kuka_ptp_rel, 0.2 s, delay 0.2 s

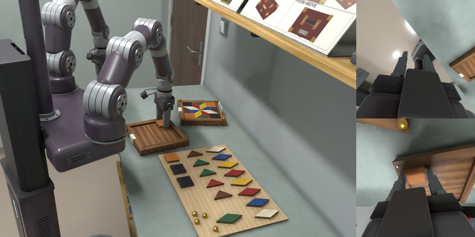R joints -31 48 19 80 0 33 42, 449 50 44, 0 0 -100, -19 -98 0, 59. L joints 35 12 23 115 1 29 -18, 325 370 159, 1 0 -100, 30 -95 1, 42. Torso joints 775. Base. Camera -314 -972 756, 56 67 -48, 79 -61 6

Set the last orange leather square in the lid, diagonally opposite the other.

R: PTP_REL {A1 -0.05, A2 -0.81, A3 -0.06, A4 0.52, A5 0.01, A6 0.33, A7 0.04}
R: GRIP(64.1)
